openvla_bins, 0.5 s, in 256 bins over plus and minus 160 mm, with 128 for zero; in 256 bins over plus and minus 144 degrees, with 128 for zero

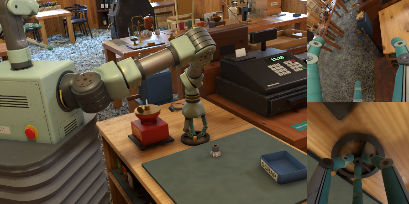R 171 135 1505, 9 93 35, 73 -30 61, 19, tips 0 -18 147, 15 8 147, -15 8 147. L -482 -245 1542, 60 17 78, 73 29 -62, 142, tips 0 82 147, 71 -41 147, -71 -41 147. Base. Camera 1590, -10 -93 -36

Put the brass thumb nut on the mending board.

104 51 97 131 124 125 84 128 117 128 138 134 128 118 134 128 128 128 128 128 128 128 255 128 128 128 128 128 128 128 128 128 128 128 128
